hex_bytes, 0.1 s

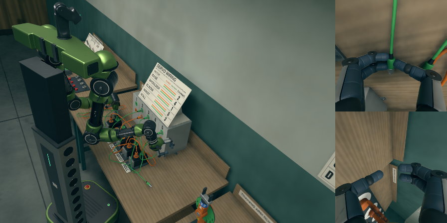R 144 1124 1132, 79 57 23, 47 -81 36, 30, tips 0 -24 129, 12 22 130, -12 23 130. L -285 1360 1727, 13 99 -1, -24 4 97, 7, tips 0 12 126, 12 -12 130, -12 -12 130. Base. Camera 1359, 7 59 81, 99 -11 0

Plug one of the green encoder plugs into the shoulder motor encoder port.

800800800800800800C35800800800800800800800800800800800800800800800FFF800800800800800800800800800800800800
